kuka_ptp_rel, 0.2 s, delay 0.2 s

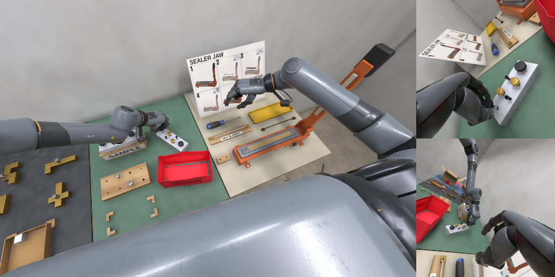R joints 2 65 -7 112 113 -54 -58, 503 -240 236, 16 37 -91, 36 84 40, 24, tips 16 19 123, 26 73 125, 6 44 75, -13 40 67. L joints 75 46 -119 83 4 0 68, 590 82 74, 19 8 -98, -38 92 0, 19, tips 17 -29 124, 25 -66 125, 6 -64 125, -14 -43 56. Torso joints 801. Base. Camera 114 -19 719, 48 -14 -87, -28 -96 0

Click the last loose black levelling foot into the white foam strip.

R: GRIP(23.3)
L: PTP_REL {A1 -0.58, A2 -0.22, A3 0.33, A4 -0.46, A5 -0.09, A6 0.02, A7 -0.25}
L: GRIP(4.2)
